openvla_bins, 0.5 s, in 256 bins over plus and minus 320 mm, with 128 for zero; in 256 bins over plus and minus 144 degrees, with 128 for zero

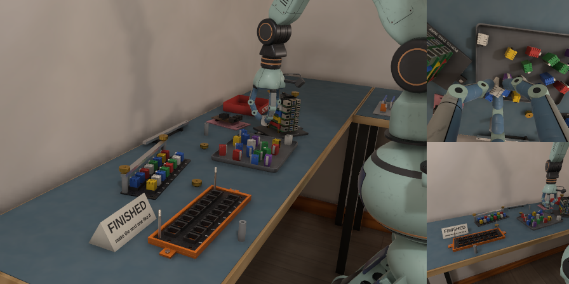R 158 -77 1342, -6 94 35, -73 20 -65, 17, tips 0 -15 147, 15 8 146, -15 9 147. Base. Camera 465, 5 -94 -34

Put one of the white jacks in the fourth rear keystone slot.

110 129 81 126 160 139 4 128 128 128 128 128 128 128 128 128 128 128 128
